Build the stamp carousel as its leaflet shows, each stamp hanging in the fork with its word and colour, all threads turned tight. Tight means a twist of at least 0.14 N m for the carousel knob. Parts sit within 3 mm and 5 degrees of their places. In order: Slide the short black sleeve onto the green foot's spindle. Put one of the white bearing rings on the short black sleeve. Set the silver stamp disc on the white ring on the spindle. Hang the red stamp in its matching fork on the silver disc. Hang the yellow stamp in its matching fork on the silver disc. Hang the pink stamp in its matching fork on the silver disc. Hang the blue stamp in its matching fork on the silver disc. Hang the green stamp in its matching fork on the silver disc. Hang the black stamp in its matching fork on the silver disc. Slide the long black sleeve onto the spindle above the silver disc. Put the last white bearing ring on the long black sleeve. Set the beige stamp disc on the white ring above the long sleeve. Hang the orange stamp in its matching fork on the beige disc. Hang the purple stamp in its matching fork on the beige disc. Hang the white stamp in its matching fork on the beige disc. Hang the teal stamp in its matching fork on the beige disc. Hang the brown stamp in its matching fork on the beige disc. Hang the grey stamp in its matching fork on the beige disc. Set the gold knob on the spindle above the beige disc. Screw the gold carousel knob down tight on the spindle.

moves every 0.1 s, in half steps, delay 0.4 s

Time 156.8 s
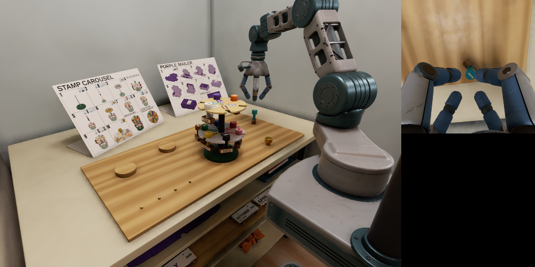C525 R567575506500600499521501598038t500471657i528500657m500529658r471500657e589490440

hold
hold
hold
R497522499
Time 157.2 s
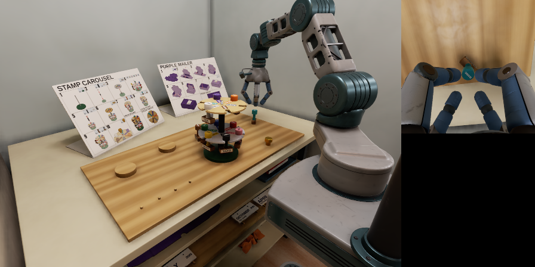C525 R569581508500600500521500598038t500471657i528500657m500529658r471500657e589493443

R497546499
R498554501
R500546500501502502500
R500526500
hold
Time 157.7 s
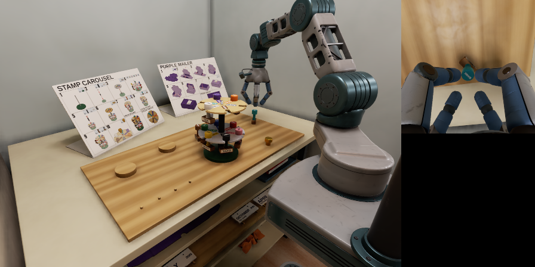C525 R568582508500600500521500598038t500471657i528500657m500529658r471500657e589493443

hold
hold
Rt500504500i495500500m500494500r505500500
hold
